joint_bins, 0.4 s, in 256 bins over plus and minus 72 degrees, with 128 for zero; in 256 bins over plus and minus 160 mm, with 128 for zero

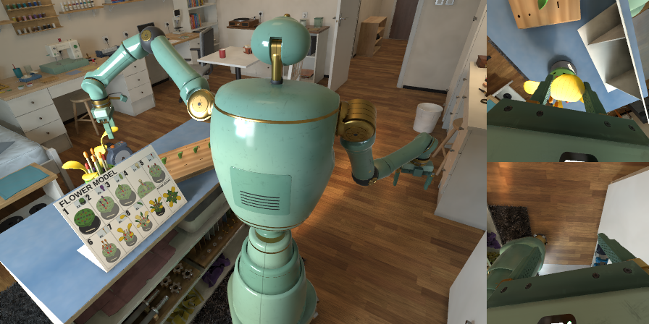R joints 26 11 48 85 39 -133 -2, 350 -558 43, 0 -1 -100, 0 -100 1, 110. L joints 152 41 90 90 -122 -67 -158, 63 680 323, 0 -1 -100, -88 -48 1, 55. Torso joints 379. Base. Camera -783 -187 876, 78 27 -57, 29 -95 -5

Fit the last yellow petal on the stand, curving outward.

128 128 128 128 128 127 128 255 124 143 142 128 125 152 118 104 127 128 128 128
